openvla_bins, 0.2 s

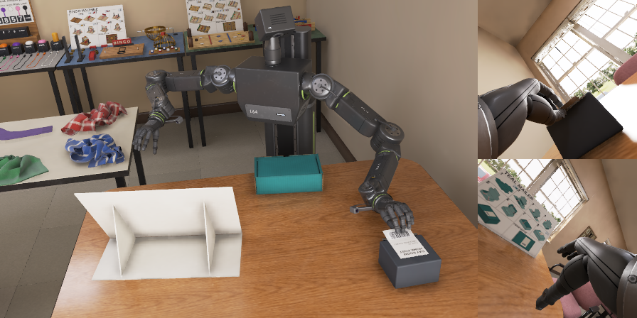R -323 -33 1736, -11 99 -10, -29 -12 -95, 81, tips 12 -10 103, 18 88 105, 3 90 105, -11 91 102, -23 86 87. L 438 200 1332, 19 81 -55, -1 56 83, 0, tips 15 -36 103, 18 -47 103, 3 -47 102, -11 -62 102, -23 -63 92. Base. Camera 1666, -8 -88 -47

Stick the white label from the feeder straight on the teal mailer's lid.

128 128 128 128 128 128 255 128 128 128 128 128 128 128 128 128 128 128 128 128 128 128 128 128 128 128 128 128 0 128 126 127 128 132 127 129 132 126 128 128 128 128 128 128 128 128 128
